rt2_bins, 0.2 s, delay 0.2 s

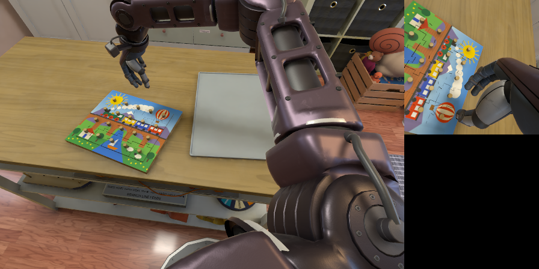R 572 -151 156, -32 -12 -94, 89 30 -34, 30, tips 12 18 104, 20 61 105, 5 61 106, -8 34 56, -18 33 50. Base. Head -34 55. Camera 111 -43 533, 47 -32 -82, -57 -82 0

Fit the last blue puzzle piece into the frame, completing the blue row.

0 134 134 136 127 138 107 159 128 128 128 128 128 128 128 128 128 128 128 128 128 128 128 128 128 128 128 128
